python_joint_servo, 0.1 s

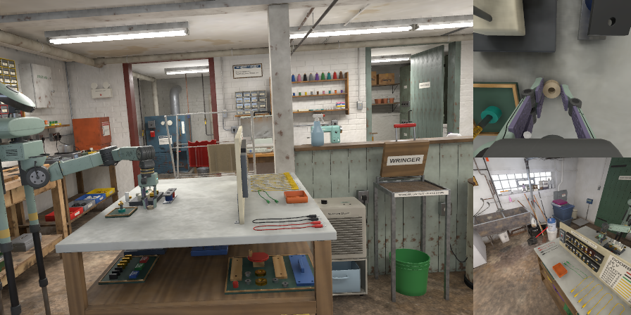R joints -25 101 89 78 80 94 41, 802 -149 885, 0 0 -100, 100 -8 0, 31. Torso joints 616. Base. Camera 1144 -1888 1316, 5 99 -13, 100 -6 -6
arm.servo_j([-0.439, 1.759, 1.547, 1.364, 1.389, 1.634, 0.717])
arm.gripper.move(0.031)
torso.move(0.616)
base.move(0.000, 0.000, 0.000)

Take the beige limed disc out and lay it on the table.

arm.servo_j([-0.438, 1.759, 1.547, 1.362, 1.389, 1.634, 0.718])
arm.gripper.move(0.044)
